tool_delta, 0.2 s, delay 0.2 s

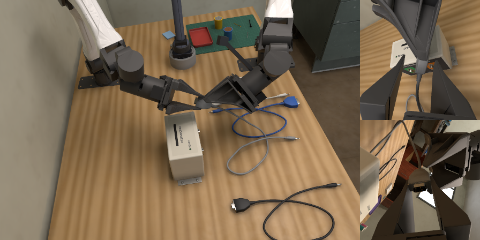R -8 550 531, 93 27 -26, 38 -72 58, 30. L 16 539 535, -81 48 -33, 4 62 79, 46. Camera 709, -8 76 65, 99 10 0

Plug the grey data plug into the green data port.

R499501500500500501490 L501498500501500501500
